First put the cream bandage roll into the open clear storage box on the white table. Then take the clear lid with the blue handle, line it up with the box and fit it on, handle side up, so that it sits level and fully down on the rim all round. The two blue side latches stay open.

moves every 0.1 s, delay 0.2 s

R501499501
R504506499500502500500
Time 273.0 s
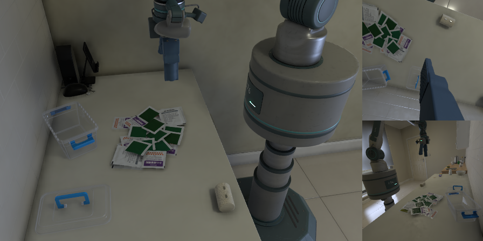C538 R493592413500600500517500401090e559479460

R510516496500504501500
R513524493500508502500
R514526493499514502500
R513525493499518503500
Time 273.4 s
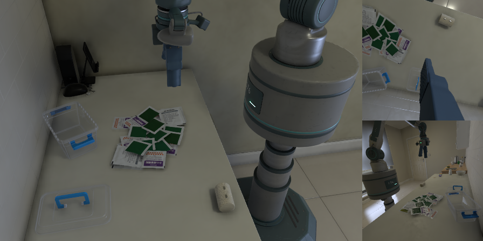C538 R495597411499600500512500401090e559480459

R512523494500518503500
R512522494500518503500
R512522494500519503497
R512522495500519503500
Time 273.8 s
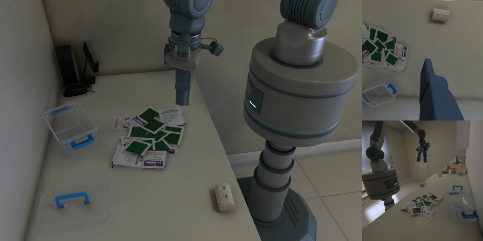C538 R500608408496600501487500401090e558482455

R512521495501519503493
R512522495501519503500
R512522494501519503497
R512522495501518503500
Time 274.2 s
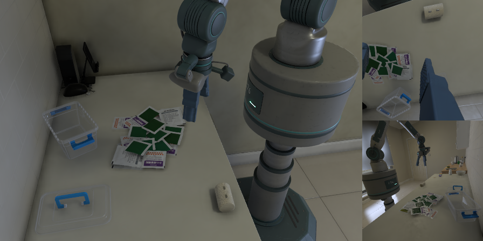C538 R505618405492600504460500408083e557485449

R511522495501518502496
R511522495501519502500
R511522495501519502496
R512522495502519502500
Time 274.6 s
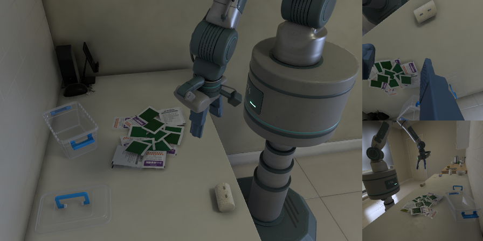C538 R509628402490599508436500423076e555489441

R512522495502519502497
R512522495502518502500
R511522496502518502500
R511523496502519502500
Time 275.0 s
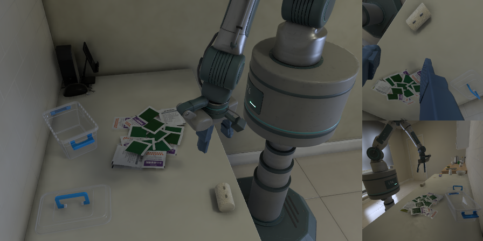C538 R514638399491599514417500444069e553495433

R510523496502519501500
R511524496502519501500
R511525496502519501500
R511529496502516501500
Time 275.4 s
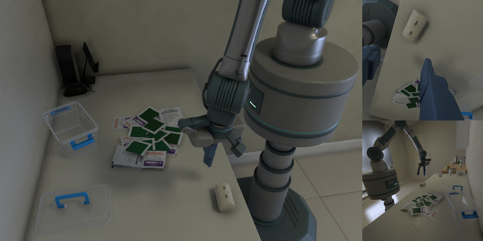C538 R518648397493598520405500469069e551503424

R511534495502512500500
R510534496501507500500
R507529498
R504518500
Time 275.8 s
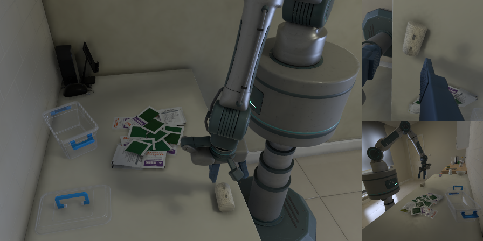C538 R522662395498597525401500490069e549514416

R502507501499500500500
hold
hold
hold
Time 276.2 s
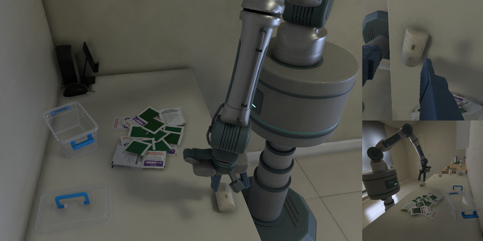C538 R524669394498597524400500491069e547521411

hold
hold
R501498502
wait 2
R500500501
R499508501
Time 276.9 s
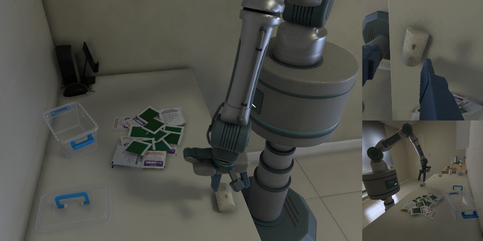C538 R524669394498597524400500491069e547520412

R498518501
R499526501
R501527501
R503523501
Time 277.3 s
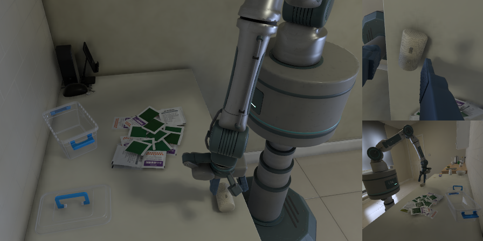C538 R523674394498597524400500491069e546524410

R503517502499500500481
R503509501
R502502501
hold
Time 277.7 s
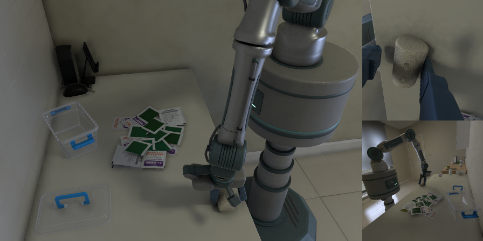C538 R524684394498597524400500491061e544532407

hold
R501499501500500500480
hold
hold
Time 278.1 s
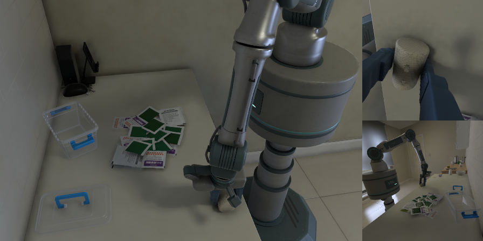C538 R524684394498597524400500491046e544533407

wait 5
R501486501
R500472501
R495458503500499501500
R490452507500497500500
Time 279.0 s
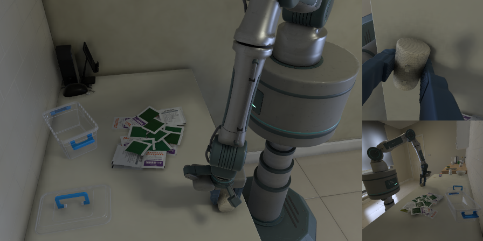C538 R524682394498597524400500491044e544532407

R481452511501493500500
R473456514501489500500
R465464518501486500500
R459471521501484500500
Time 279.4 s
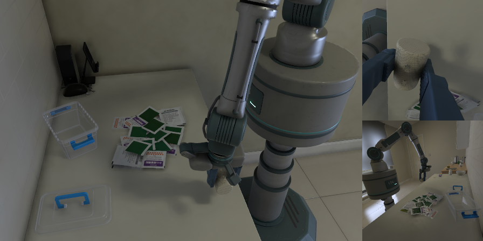C538 R520664397496597523401500486044e546516415

R455479523500484500500
R453485523500484501500
R452491524500484501500
R452495524500484501500
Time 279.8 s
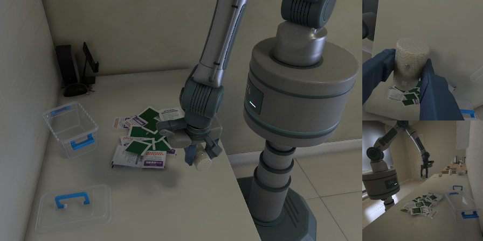C538 R503652405492597522407500464043e541508427

R452497525500483501500
R451498525501483501500
R452499525501484501500
R452500524500484501500
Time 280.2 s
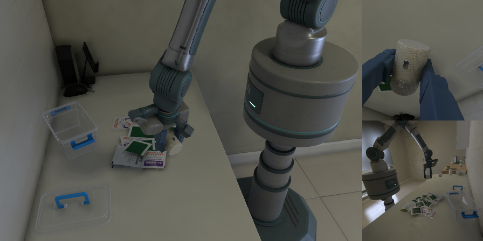C538 R482649415487597519418500443043e533508436

R451499524499483501500
R451499525500483501500
R452499525500484501500
R452500524500484501500
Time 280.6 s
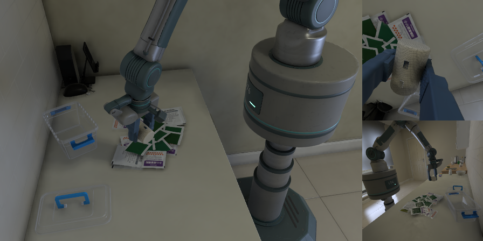C538 R461649425482597516434500425043e523512444

R451499524500484501500
R452499524500484500500
R452499524500484501500
R452500525500484501500
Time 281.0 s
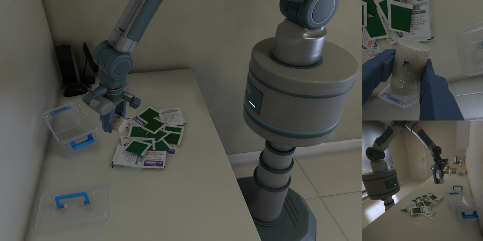C538 R440649436479597511454500411043e515518452

R452501525500485501500
R453502524499487501500
R457503522499491501500
R462504520500495501500
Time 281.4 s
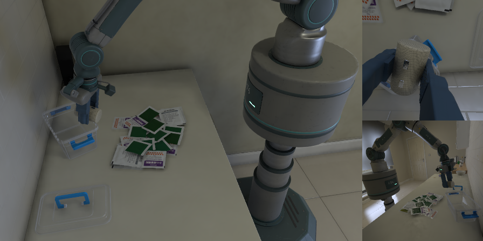C538 R420650446477597506475501403043e506527461

R471507515
R480509510
R491505505
R498501502
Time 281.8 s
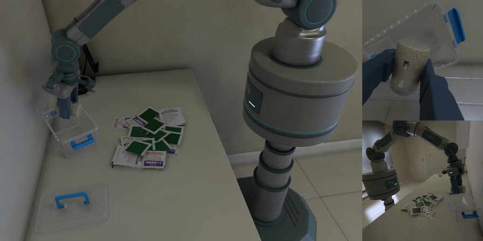C538 R403652454477597504484500401043e499541467

hold
hold
hold
hold
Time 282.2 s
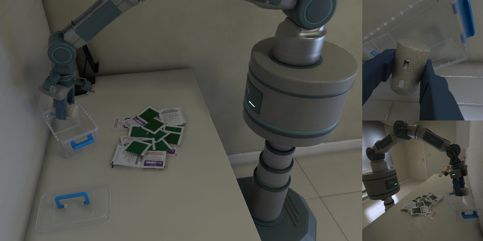C538 R400654456476597504484500401043e498545468

R502498499
hold
hold
hold
R502512500
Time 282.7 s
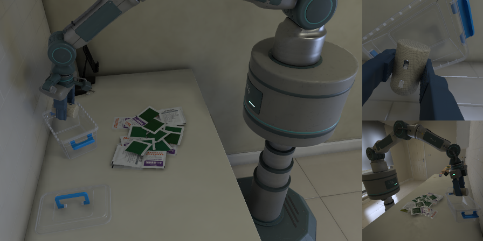C538 R400654455476597504484500401043e498545467

R502526499
R502539499
R501542500
R502542500
R502536500
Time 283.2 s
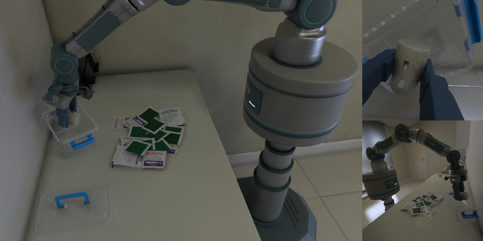C538 R400664455476597504484500401043e496552467

R501527500
R501519501
R502509501
R502501500500500500512
